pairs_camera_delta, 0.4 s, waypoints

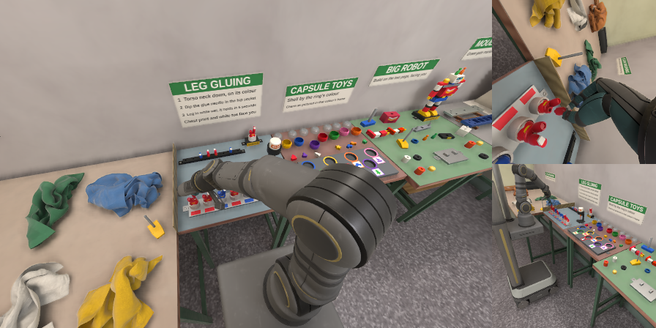R -186 98 632, -8 24 97, -99 13 -11, 0, tips 13 30 105, 13 49 106, 5 37 57. Base. Head -15 48. Camera 1442, 0 -67 -74

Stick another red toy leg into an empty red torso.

position x=-1 y=+10 z=+12 grip=+1 thumb thumb_x=+0 thumb_y=+5 thumb_z=-2 index index_x=+0 index_y=-5 index_z=-2 middle middle_x=+0 middle_y=+0 middle_z=+0 | base forward=+0 left=+0 turn_left=+0.0 | head pan=+0.5 tilt=-0.6
